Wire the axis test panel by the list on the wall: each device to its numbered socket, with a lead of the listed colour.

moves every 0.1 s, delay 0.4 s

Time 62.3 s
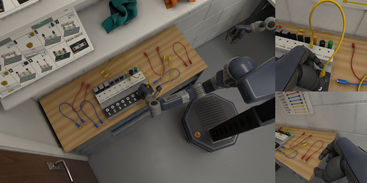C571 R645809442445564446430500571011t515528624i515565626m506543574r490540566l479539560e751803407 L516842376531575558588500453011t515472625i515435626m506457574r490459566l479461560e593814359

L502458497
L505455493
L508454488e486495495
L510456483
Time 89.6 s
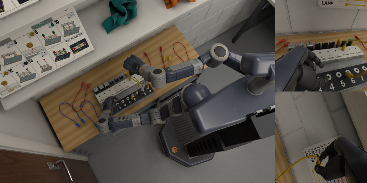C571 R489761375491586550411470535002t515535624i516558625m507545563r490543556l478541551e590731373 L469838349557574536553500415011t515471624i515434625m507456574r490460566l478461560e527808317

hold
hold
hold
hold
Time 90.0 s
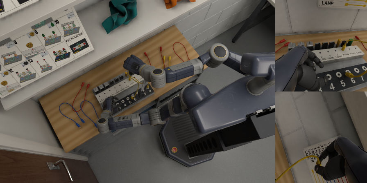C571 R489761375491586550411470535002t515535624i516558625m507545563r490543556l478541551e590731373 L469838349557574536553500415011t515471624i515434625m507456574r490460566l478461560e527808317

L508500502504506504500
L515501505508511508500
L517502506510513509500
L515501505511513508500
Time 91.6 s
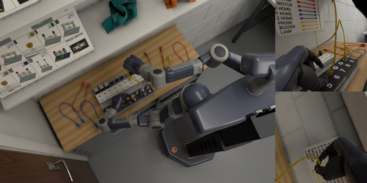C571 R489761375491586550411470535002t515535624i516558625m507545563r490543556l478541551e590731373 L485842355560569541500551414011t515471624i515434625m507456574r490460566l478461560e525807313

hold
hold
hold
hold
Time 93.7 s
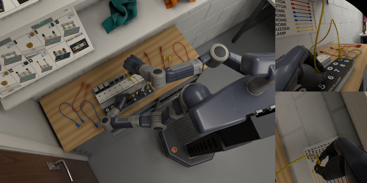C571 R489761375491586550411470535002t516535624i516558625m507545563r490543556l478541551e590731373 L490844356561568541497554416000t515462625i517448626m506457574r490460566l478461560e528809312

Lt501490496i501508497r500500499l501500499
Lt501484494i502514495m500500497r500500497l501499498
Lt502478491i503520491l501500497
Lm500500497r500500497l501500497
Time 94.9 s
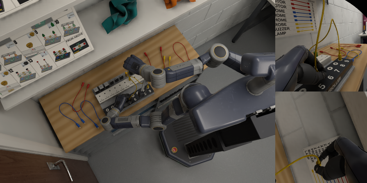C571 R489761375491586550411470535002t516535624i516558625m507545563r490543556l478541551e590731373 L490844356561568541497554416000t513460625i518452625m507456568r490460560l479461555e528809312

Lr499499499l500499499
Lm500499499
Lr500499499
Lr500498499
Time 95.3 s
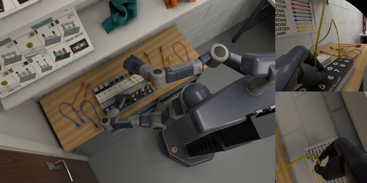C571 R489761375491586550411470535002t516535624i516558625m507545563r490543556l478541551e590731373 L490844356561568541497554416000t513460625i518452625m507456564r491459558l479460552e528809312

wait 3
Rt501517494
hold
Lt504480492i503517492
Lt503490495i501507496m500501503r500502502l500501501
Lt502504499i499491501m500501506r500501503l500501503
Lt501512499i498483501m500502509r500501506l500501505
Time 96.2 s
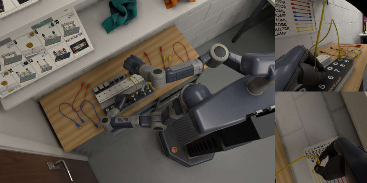C571 R489761375491586550411470535002t516535624i516558625m507545563r490543556l478541551e590731373 L490844356561568541497554416000t513460625i518452625m507455563r490457556l478459551e528809312

Lt501512500i498485500m500501508r500501505l501501505
Lm500501504l500501503
Li499497500m500500502r500500502l500500502
Lm500499501r500500502l500500502
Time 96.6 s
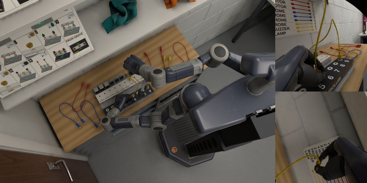C571 R489761375491586550411470535002t515535624i516558625m507545563r490543556l478541551e590731373 L490844356561568541497554416000t515461624i517447625m507456567r490458558l478460553e528809312

Lr500500502
Lr500500502
Lr500500502l501500501
Lr500501501
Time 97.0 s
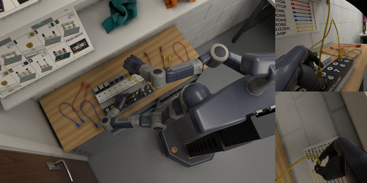C571 R489761375491586550411470535002t515535624i516558625m507545563r490543556l478541551e590731373 L490844356561568541497554416011t515472624i515434625m507457573r490459563l478460557e528809312

Lr500501501
L501499500499500499500
L498499501496501498500
L496498502493502497500
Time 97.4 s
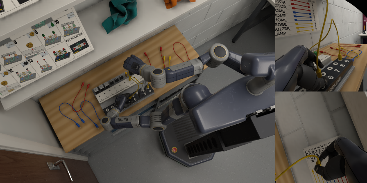C571 R489761375491586550411470535002t515535624i516558625m507545563r490543556l478541551e590731373 L490844356561568541497554416012t515472624i515434626m507457574r490459566l479460559e528809312

L495498502492502496500
L496498502492502496500
L496498502492503496500
L496498502493502496500
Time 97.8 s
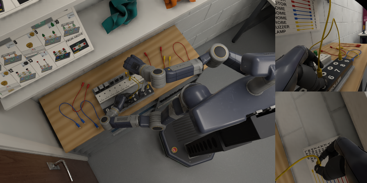C571 R489761375491586550411470535002t515535624i516558625m507545563r490543556l478541551e590731373 L489844356563568538498550414012t515472624i515434626m507456574r490460566l479460559e527808312

L498498501496501498500
hold
hold
L502498499
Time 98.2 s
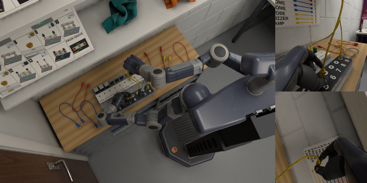C571 R489761375491586550411470535002t515535624i516558625m507545563r490543556l478541551e590731373 L487843357569567527497539408012t515472624i515434626m507456574r490460566l479460559e522805313

L503498499
hold
L502499499
hold
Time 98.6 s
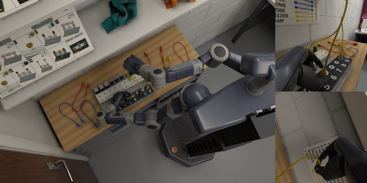C571 R489761375491586550411470535002t515535624i516558625m507545563r490543556l478541551e590731373 L486843357570567525497537407012t515472624i515434626m507456574r490460566l479460559e521804313

hold
Lt500496500i501506500
hold
Lt500496500i501506500
Lt500496500i501506500
Li501506500
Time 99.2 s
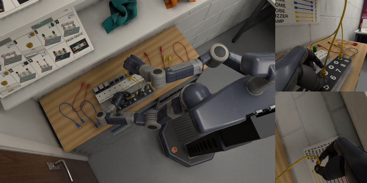C571 R489761375491586550411470535002t515535624i516558625m507545563r490543556l478541551e590731373 L487843357570567525497537407012t515472624i515434626m507456574r490460566l479460559e521805313

Lt500501500i500502499
Lt500494498i501507497r500500499
Lt501487496i502512495m500500497r500500497l500500497
Lt502482494i503516494
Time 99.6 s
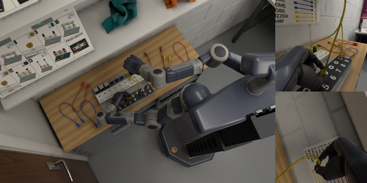C571 R489761375491586550411470535002t515535624i516558625m507545563r490543556l478541551e590731373 L487843357570567525497537407004t515468624i516441626m507456574r490460566l479460559e521805313

Lm500500497r500500497
Lm500500497r500500497l501499498
Lm500500497l501499498
Lm500500497r500500497l501499498
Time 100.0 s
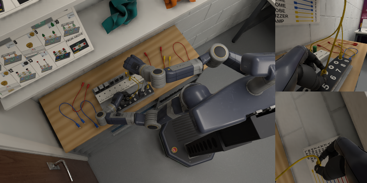C571 R489761375491586550411470535002t515535624i516558625m507545563r490543556l478541551e590731373 L487843357570567525497537407003t515467624i517443625m507456572r490460564l479460558e521805313

Lm500500497r500500497l500500498
hold
R507505500498500500500 L500495500m500500497r500499497l500500498
R517514503493501501500 L499488500
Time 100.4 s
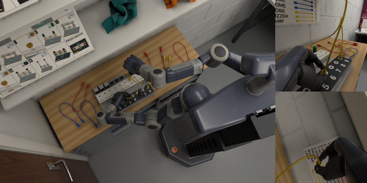C571 R489761375491586550411470535002t515535624i516558625m507545563r490543556l478541551e590731373 L487843357570567525497537407002t515466624i518443625m507456569r490460561l479459555e521805313

R523519506489502502500 L498483501499500501500
R523518507485502503500 L498483502495498501500m500499498r499499499l500499499e500499496
R520516506482502504500 L498484501493497501500
R518513505482503505500 L498486500493497501500
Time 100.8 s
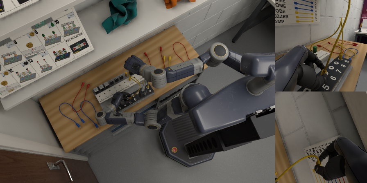C571 R491763375491587548411471536002t515535624i516558625m507545563r490543556l478541551e590731374 L486842357570567525497537407002t515466624i518443625m507456565r490460558l479459553e521805313

R516513504482503504500 L498488500493498501500t503484495r500498499
R515512504482502505500 L498488501492498501500
R515512504482502505500 L498489502492498501500
R516512505483503505500 L499489502492497501500
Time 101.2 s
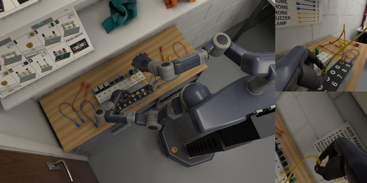C571 R499771377487595527414475545002t515535624i516558625m507545563r490543556l478541551e596736390 L485835358568570522499530405002t515466624i518443625m507455563r490459557l478458551e522805312

R516512505483503506500 L499491501492497500500
R515513504483502507500 L498496500492498500500
R515513504483502507500 L498502500492498500500
R515513504483502507500 L500507500492498500500
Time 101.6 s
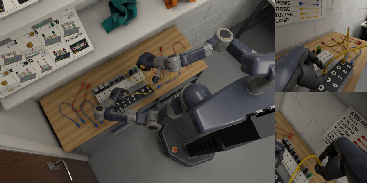C571 R505777378480598502417482554002t515535624i516558625m507545563r490543556l478541551e604743401 L483831358566573515502519402002t516466624i518443626m507455563r490457556l478458551e522805312

R516514504483502507500e528527513 L501510500493498500500
R517515504483502507500 L501512500493498500500
R518516504483503508500 L502512500493498499500
R519517504484503508500 L502512500495498499500
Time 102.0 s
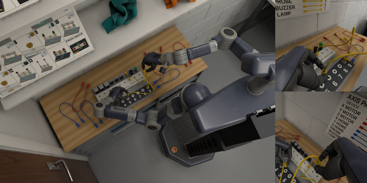C571 R511782379470593478421489560002t515535624i516558625m507545563r490543556l478541551e614754410 L482830358566575509506506400002t516466624i518443626m507455563r490457556l478458551e521804312

R521519504486502508500 L501512500
R523522505488502506500 L501511500499500501500
R519518503492501504500e528522497 L501507499
R510508500 L501502499t504485495
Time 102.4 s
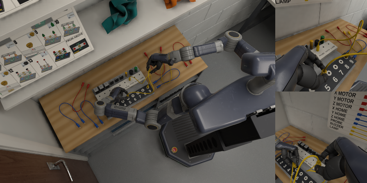C571 R517789381458580457425496566002t515535624i516558625m507545563r490543556l478541551e628768414 L482836358567574503509496400002t516466624i518443626m507455563r490457556l478458551e521805312

R503502499
hold
hold
hold
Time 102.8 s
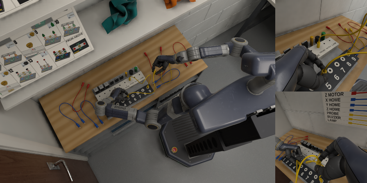C571 R525796382451569447426500568002t515535624i516558625m507545563r490543556l478541551e642782413 L482840358566575502509494401002t516466624i518443626m507455563r490457556l478458551e522805312

hold
L502498500
hold
hold
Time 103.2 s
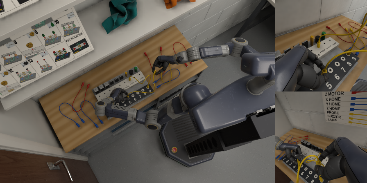C571 R525797382452570447426500567002t515535624i516558625m507545563r490543556l478541551e643782413 L482840358566575502509494401002t518466624i518443626m507455563r490457556l478458551e522805312

hold
L501501500t501488496i500513495
L500503501t501490497i500511496
L500502501t500492498i500509497
Lt500493498i501507498
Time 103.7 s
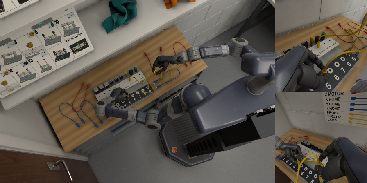C571 R525796382452570447426500567002t515535624i516558625m507545563r490543556l478541551e643782413 L482840358566575502509494401002t518466624i518443626m507455563r490457556l478458551e522805312

Lt500493498
R502499499 Lt500494498i501506498
Lm500500501r500500501
L501500499502500499500t500492498i501508497m500500502l500500501
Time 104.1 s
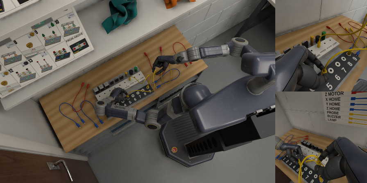C571 R525796382452570447426500567002t515535624i516558625m507545563r490543556l478541551e643782413 L482841359566575502509494401003t518467624i516443625m507455563r490457556l478458551e521805313

L501501497509500498500t500486496i502514495
L501502495514500497500t501484495i503516494m499500500
L502504496510500498500t501484495m500500499r500500499l500500499
L502505498i503517494
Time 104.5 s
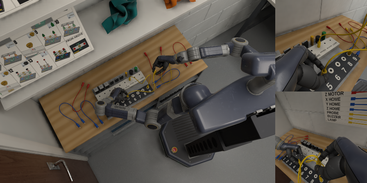C571 R525796382452570447426500567002t515535624i516558625m507545563r490543556l478541551e643782413 L482841359566575502509495401003t517467624i516443625m507455563r490457556l478458551e521805313

L502506500
L503506500t500484494m500500499
L503505499
hold
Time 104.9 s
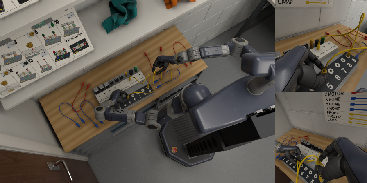C571 R525796382452570447426500567002t515535624i516558625m507545563r490543556l478541551e643782413 L482842358569572513509509401002t517466624i516443625m506455564r490457557l478458552e521805312

hold
hold
L502506500t499479492i504523489
L502509500t499477491i504525488
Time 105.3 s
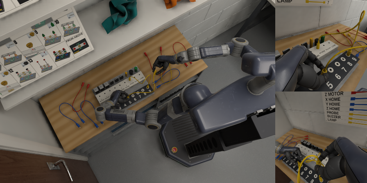C571 R525796382452570447426500567002t515535624i516558625m507545563r490543556l478541551e643782413 L482844358569572513509509401002t518466624i516443626m507455563r490457556l478458551e521805313

L503510499
L503509499
hold
L502505499
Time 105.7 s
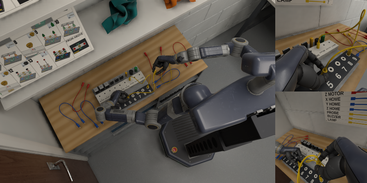C571 R525796382452570447426500567002t515535624i516558625m507545563r490543556l478541551e643782413 L482845358569572513509509401002t518466624i516443626m507455563r490457556l478458551e521805313

L500500499
L499495500
L499494500
hold
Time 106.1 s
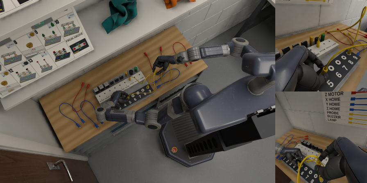C571 R525796382451570447426500567002t515535624i516558625m507545563r490543556l478541551e643782413 L483846358569572513509509401001t518466624i518444626m507455563r490457556l478458551e521805313

hold
hold
hold
Li503523489
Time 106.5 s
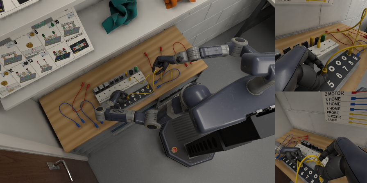C571 R525797382452570447426500567002t515535624i516558625m507545563r490543556l478541551e643782413 L482845358569571512509508401002t516466624i518444626m507455563r490457556l478458551e521805313

Lt501489497i501511496
Lt500501500i501500500
Lt500502500i501498500
Lt499502500i500497500
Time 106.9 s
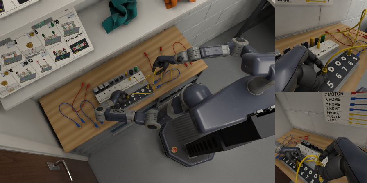C571 R525796382452570447426500567002t515535624i516558625m507545563r490543556l478541551e643782413 L482845358569572512509508401002t516466624i518444626m507455563r490457556l478458551e521805313

Lt499503500i499497500
hold
Lt500501500i500497500m500501502r500501502l500500501
Lt499499500i499497500r500500504l501502503
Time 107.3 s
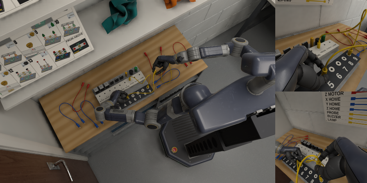C571 R525796382452570447426500567002t515535624i516558625m507545563r490543556l478541551e643782413 L482845358569572512509508401005t517469624i518442626m507455563r490457556l478458551e521804313

L502497498499498500500m500501508r500501504l501503504
L502493498497496499500m500500509r500502507l500501504
L503489498496495499500l500500503
L503488498495495499500i499500499m499500504r500501505l501500502
